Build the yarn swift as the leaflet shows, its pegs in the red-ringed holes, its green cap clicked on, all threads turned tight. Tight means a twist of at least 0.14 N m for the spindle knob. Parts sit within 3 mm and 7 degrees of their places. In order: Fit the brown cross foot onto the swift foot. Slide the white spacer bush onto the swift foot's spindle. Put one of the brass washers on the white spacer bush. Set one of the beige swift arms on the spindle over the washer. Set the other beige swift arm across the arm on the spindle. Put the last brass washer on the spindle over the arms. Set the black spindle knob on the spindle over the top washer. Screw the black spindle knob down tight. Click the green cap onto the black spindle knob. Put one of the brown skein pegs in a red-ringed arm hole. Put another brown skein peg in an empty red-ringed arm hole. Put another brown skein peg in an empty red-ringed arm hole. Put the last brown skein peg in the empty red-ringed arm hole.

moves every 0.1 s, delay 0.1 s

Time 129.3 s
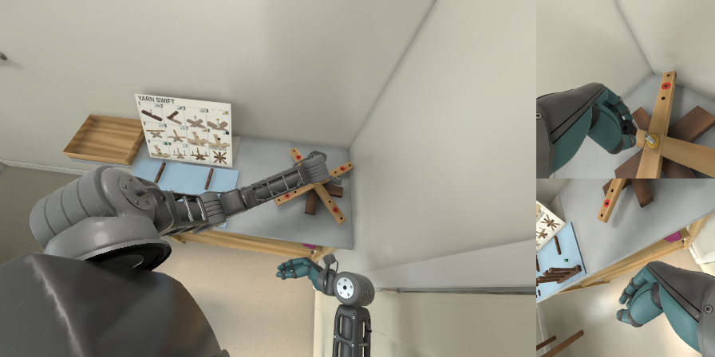C562 R513682260407534488523580555010t515534625i521559625m504559625r488560622e535650161 L553691354501600505468505405023t515472624i524435625m506433625r490457556e459649296 E561562

Li498512496
hold
Lt502472490
L500501499
L501504496498500500500
L501507493497500500500
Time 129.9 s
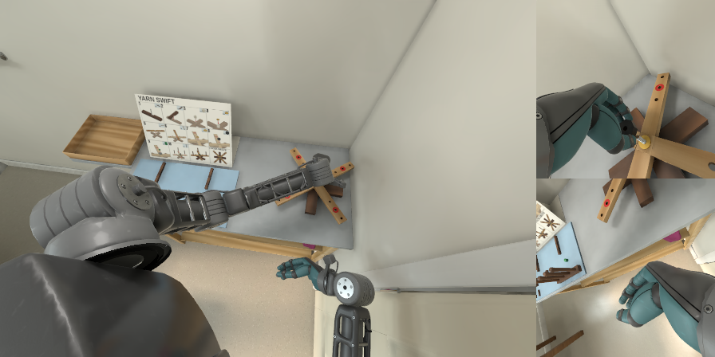C562 R513682260407534488523580555010t515534625i521559625m504559625r488560622e535650161 L555692353501600505468505405024t515473624i524435625m507433625r490457556e460649296 E561562

L501507495
L500506498499500500500
L500506500
L500505500
L500504500
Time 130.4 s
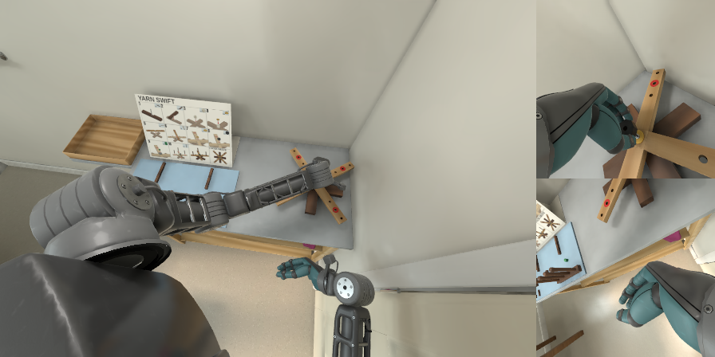C562 R513682260407534488523580555010t515534625i521559625m504559625r488560622e535650161 L555695351501600502468502405024t515473624i524435625m507433625r490457556e460650295 E561562

hold
hold
hold
L500506500499499501500
L501512500499499502500e503498506
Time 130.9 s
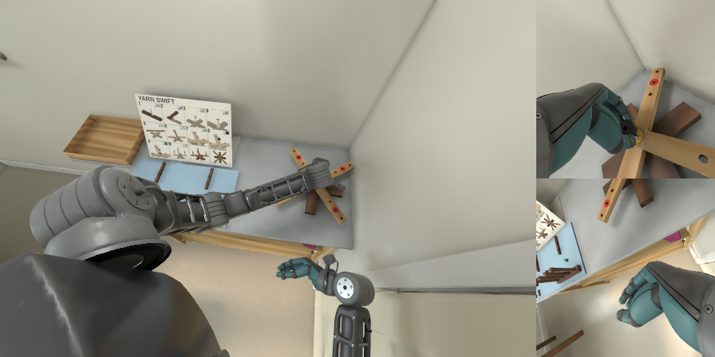C562 R513682260407534488523580555010t515534625i521559625m504559625r488560622e535650161 L555696351501600502468502405024t515473624i524435625m507433625r490457556e460650295 E561562

L501512500499500502500e502497507
L500510500e501498503
L500505499e501500500
L500502499
Lt503472490
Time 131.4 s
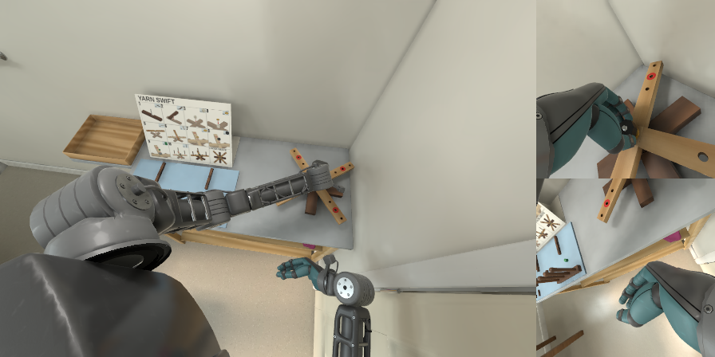C562 R513682260407534488523580555010t515534625i521559625m504559625r488560622e535650161 L555701351499600501469501405024t515473624i524435625m507433625r490457556e461649297 E561562

Lt504470489i497514496m499516493
Lt505465485i497517494m499519491
L500502499t505461482i497519493m499521490
L500503499500503500500
L500503499500517501500
L499504499500533501500
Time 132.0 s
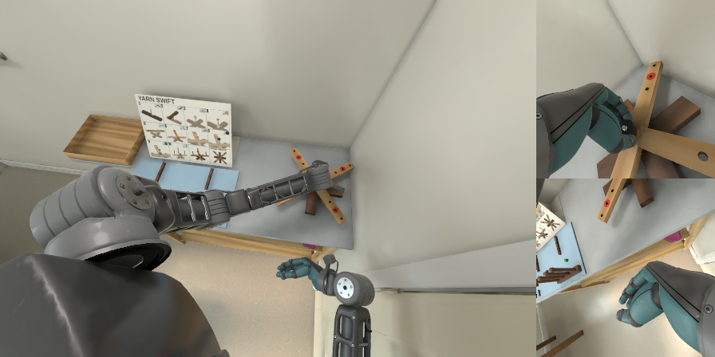C562 R513682260407534488523580555010t515534625i521559625m504559625r488560622e535650161 L556701351499600501465501406023t516472624i524436625m507433625r490457556e459649298 E561562

L498504499500545501500
L498504499499551500500
L497505499499551500500
L497505499499548500500
L497505500500545500500
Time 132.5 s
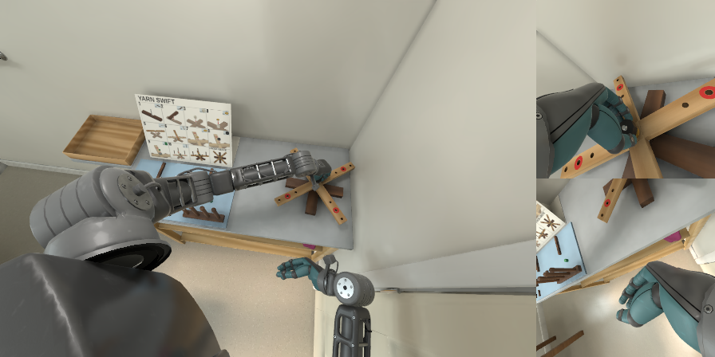C562 R513682260407534488523580555010t515534625i521559625m504559625r488560622e535650161 L556700351500600502410501456023t517472624i524436625m507433625r490457556e448642314 E561562

L497506500500542500500
L497506501500541501500
L497506501500543501500
L497506501500544501500
L497506501500544501500
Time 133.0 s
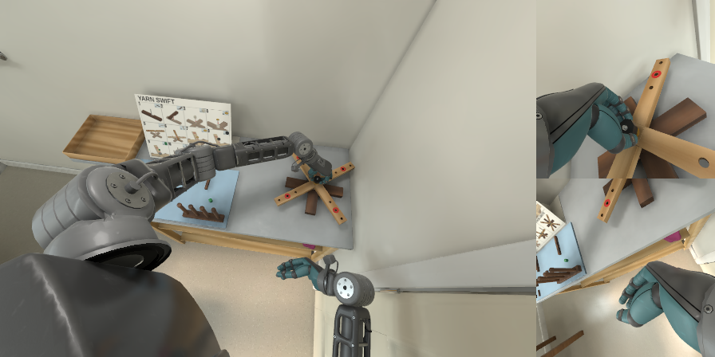C562 R513682260407534488523580555010t515534625i521559625m504559625r488560622e535650161 L556700351502600501408501540023t518472624i524435625m507433624r490457556e457630327 E561562

L497505501500544501500t501462483m499519492
L497505501500531501500
L497505501500514501500
hold
Lt500462483
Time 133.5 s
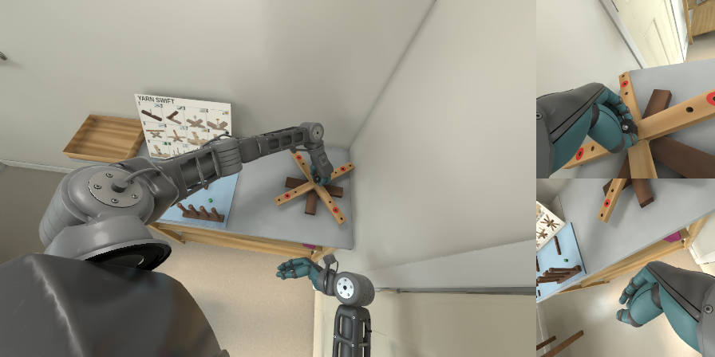C562 R513682260407534488523580555010t515534625i521559625m504559625r488560622e535650161 L556700351503600500440502580023t518472624i524435625m506433624r490457556e472625327 E561562

Lt499466486i497517494m499518493
L498503500t499484495i498508498m500508497
L500500500500500502500t501500500i500499500m501500500
L500499500t501502500i500497500m500498500
Lt501504500i500496500m500496500
